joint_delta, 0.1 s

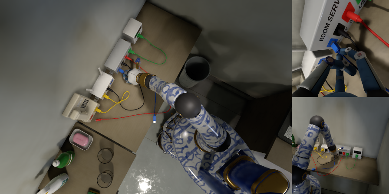R joints -13 37 -6 115 -38 -18 -151, 630 118 45, 64 24 -73, -68 -27 -68, 14, tips 0 29 103, 9 2 146, -8 2 146. Torso joints 529. Base. Camera 332 203 1360, 9 -7 -99, -64 -77 -1

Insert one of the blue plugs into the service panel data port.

R500501501497500500500510t500500499i477495485m524496485 B500500500
